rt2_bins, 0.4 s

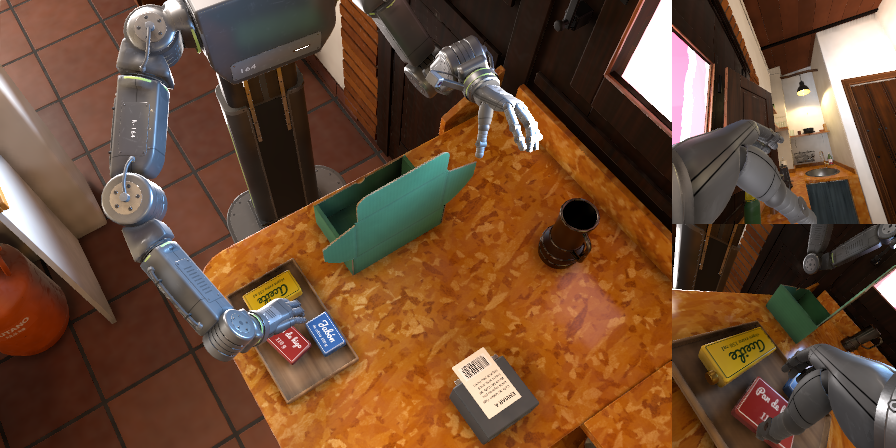R 552 -211 65, 0 0 -100, -37 93 0, 66, tips 13 0 105, 18 79 105, 3 79 105, -10 79 102, -24 80 90. L 555 240 396, 81 -38 -44, -57 -37 -73, 81, tips 13 10 103, 18 -89 104, 3 -90 105, -11 -90 102, -24 -88 86. Base. Camera 1011 -230 1307, -44 16 -89, 42 91 -5

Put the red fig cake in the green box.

0 132 127 115 128 128 126 45 128 128 128 128 128 128 128 128 128 128 128 128 128 128 128 128 128 128 128 128 128 0 128 128 128 128 128 128 128 128 128 128 128 128 128 128 128 128 128 128
